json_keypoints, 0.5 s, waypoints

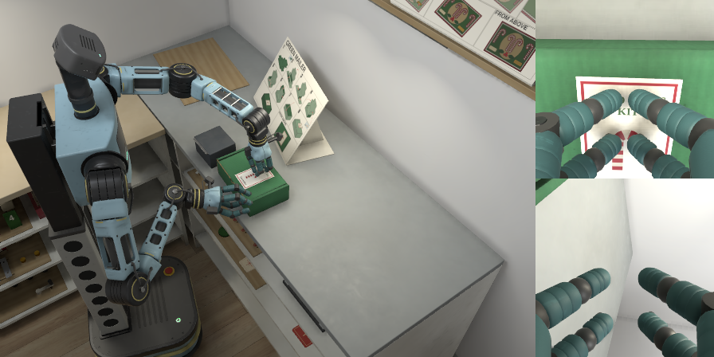R 442 -186 151, 96 -17 -24, 23 -5 97, 18, tips 19 -17 131, 19 17 131, -19 18 131, -19 -17 131. L 536 -7 91, 3 1 -100, 24 -97 0, 3, tips 19 10 131, 19 -10 131, -19 -10 131, -19 10 131. Base. Camera 237 -1227 1394, 17 66 -73, 96 -28 -2
{"right": {"points": [327.2, -164.7, 179.5, 437.3, -184.6, 132.3, 446.3, -186.4, 169.3], "thumb": [18.6, -17.3, 130.8], "index": [18.6, 17.1, 131.2], "middle": [-18.6, 17.5, 131.5], "ring": [-18.6, -16.8, 130.7]}, "left": {"points": [532.5, -8.0, 211.0, 539.1, -18.4, 91.1, 533.5, 4.2, 91.1], "thumb": [18.7, 9.9, 130.9], "index": [18.6, -9.6, 130.8], "middle": [-18.6, -9.9, 131.0], "ring": [-18.6, 9.7, 131.0]}, "base": [0.0, 0.0, 0.000]}

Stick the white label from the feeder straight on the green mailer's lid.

{"right": {"points": [327.1, -164.7, 180.0, 437.3, -184.6, 132.9, 446.1, -186.4, 169.7], "thumb": [18.5, -17.1, 130.8], "index": [18.6, 17.0, 131.6], "middle": [-18.6, 17.8, 131.5], "ring": [-18.6, -16.4, 131.0]}, "left": {"points": [537.2, 12.6, 304.7, 540.1, 1.6, 184.7, 534.5, 24.5, 184.7], "thumb": [18.7, 9.5, 131.2], "index": [18.6, -9.5, 130.6], "middle": [-18.6, -9.1, 131.2]}}
